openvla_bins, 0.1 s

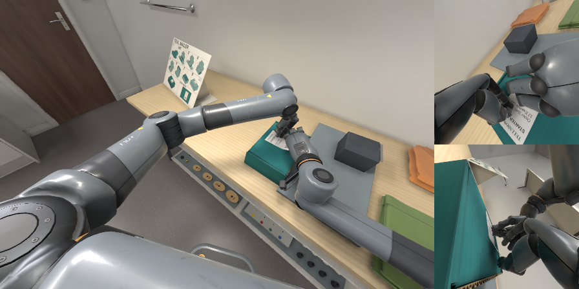R 299 -5 555, 50 -8 86, -35 -93 12, 25, tips 17 26 124, 25 67 125, 6 67 125, -14 67 121. L 265 -42 604, -10 72 69, -91 22 -36, 0, tips 14 -39 123, 24 -48 124, 6 -49 123, -13 -52 121. Base. Camera 1318, 0 -65 -76

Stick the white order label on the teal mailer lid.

130 129 128 122 130 125 66 128 128 128 128 128 128 128 128 128 128 128 128 128 128 128 128 128 128 0 128 128 128 128 128 128 128 128 128 128 128 128 128 128 128
